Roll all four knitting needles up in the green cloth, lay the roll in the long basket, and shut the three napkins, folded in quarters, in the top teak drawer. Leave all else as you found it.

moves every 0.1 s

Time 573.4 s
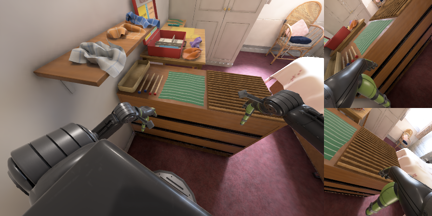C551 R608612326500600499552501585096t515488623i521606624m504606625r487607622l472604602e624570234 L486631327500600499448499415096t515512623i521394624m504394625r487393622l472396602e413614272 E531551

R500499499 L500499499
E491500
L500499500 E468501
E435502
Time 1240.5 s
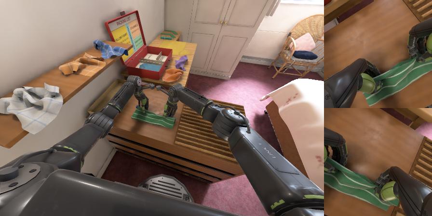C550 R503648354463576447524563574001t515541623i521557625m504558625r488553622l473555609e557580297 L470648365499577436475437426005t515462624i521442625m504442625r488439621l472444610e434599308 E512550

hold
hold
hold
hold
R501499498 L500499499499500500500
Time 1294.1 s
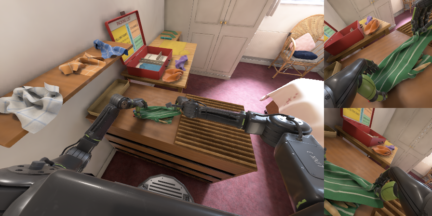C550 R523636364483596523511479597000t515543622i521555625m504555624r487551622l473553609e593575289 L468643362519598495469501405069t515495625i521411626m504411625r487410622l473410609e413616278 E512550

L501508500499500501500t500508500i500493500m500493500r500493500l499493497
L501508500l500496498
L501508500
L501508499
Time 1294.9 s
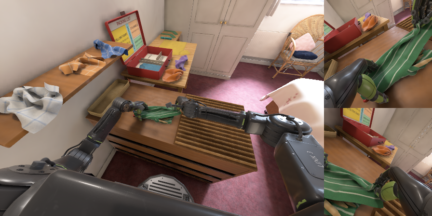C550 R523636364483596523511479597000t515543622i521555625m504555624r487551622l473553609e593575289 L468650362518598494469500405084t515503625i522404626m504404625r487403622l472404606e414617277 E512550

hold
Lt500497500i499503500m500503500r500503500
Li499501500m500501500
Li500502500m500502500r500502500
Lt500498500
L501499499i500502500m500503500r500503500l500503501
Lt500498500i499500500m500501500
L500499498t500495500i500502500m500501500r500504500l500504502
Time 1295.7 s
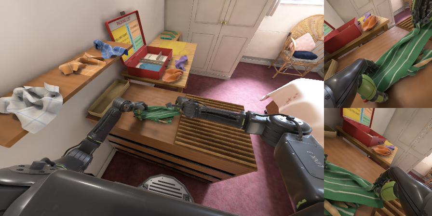C550 R523636364483596523511479597000t515543622i521555625m504555624r487551622l473553609e593575289 L468650362518598494469500405076t515498625i520407626m504408625r488409622l473407608e414617277 E512550

Lt500497500i500503500m500505500r500503500
L500498498t500497500r500504500l500505501
L500498497t500497500i500503500m500505500r500504500
Li500504500m500505500r500505500l499502500
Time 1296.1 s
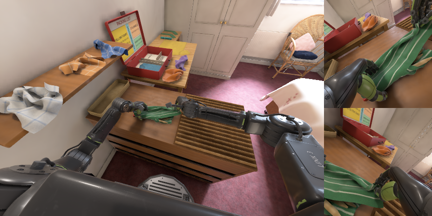C550 R523636364483596523511479597000t515543622i521555625m504555624r487551622l473553609e593575289 L468650361518598494469500405066t515494625i521411626m504413626r488414622l474415610e414617277 E512550

L500499497t500497500m500505500r500504500l499499499
L500499497t500497500i500508500m500505500r500505500l499498499
Lt500497500i500504500m500505500r500504500l499497498
L500498498t500497500i500504500l499497498
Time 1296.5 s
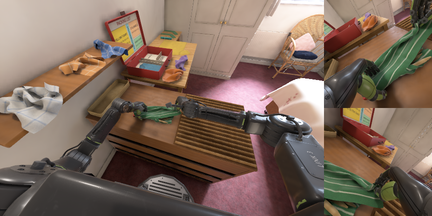C550 R523636364483596523511479597000t515543622i521555625m504555624r487551622l473553609e593575289 L468650360518598494469500405057t515490625i521417626m504420626r488419622l473417611e414617276 E512550

Lt500496500i500504500m500505500r500504500l499492498
hold
L500499498t500496500i500505500
Lt500496500
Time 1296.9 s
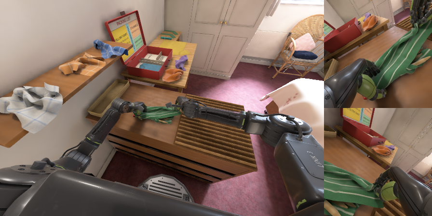C550 R523636364483596523511479597000t515543622i521555625m504555624r487551622l473553609e593575289 L468650360518598494469500405048t515486625i521423626m504423626r488423622l473410609e413617276 E512550

Lt500499500i500501500m500501500r500505500
Lt500495499i500504499m500504499r500507500
Lt500493499r500506500
L501498499i500504499m500504499r500504500
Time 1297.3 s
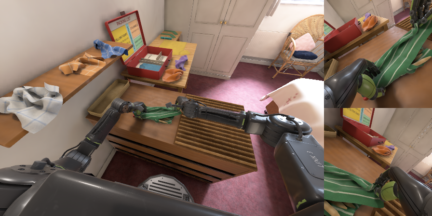C550 R523636364483596523511479597000t515543622i521555625m504555624r487551622l473553609e593575289 L468650360518598494469500405038t515480624i521427625m504427625r488429622l472410609e413617276 E512550

Lt500495500i500503500m500503500r500504500
Li500503500m500503500
Lt500497499i500503500m500503500r500503500
L500498498t500496499i500503500m500504500r500504500
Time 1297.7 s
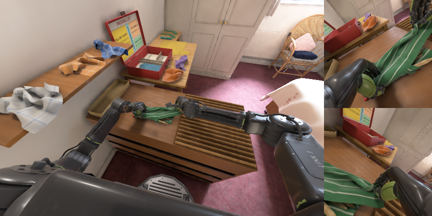C550 R523636364483596523511479597000t515543622i521555625m504555624r487551622l473553609e593575289 L468650360518598494469500405031t515476624i521431625m504430625r488432622l472410609e413617276 E512550

hold
Li500502500m500503500
L500499499t500498500i500502500r500502500
L500498499t500498500m500502500r500502500
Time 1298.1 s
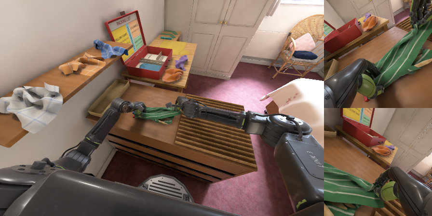C550 R523636364483596523511479597000t515543622i521555625m504555624r487551622l473553609e593575289 L468649360518598494469500405025t515473623i521433625m504432625r488435622l472410609e413617276 E512550

L500497499t500498500i500502500m500503500r500502500
L501497499t500497500r500502500
L501496499i500502500m500503500r500503500
L501496499t500497500i500502500
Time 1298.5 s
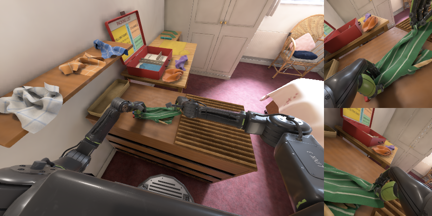C550 R523636364483596523511479597000t515543622i521555625m504555624r487551622l473553609e593575289 L468648360518598494469500405020t516471623i520435625m504436625r488438622l472410609e413617276 E512550

L500496499i500502500m500502500r500502500
Lt500497500i500502500m500502500r500502500
L500497499i500502500m500502500r500502500
Lt500498500i500502500m500502500r500503499
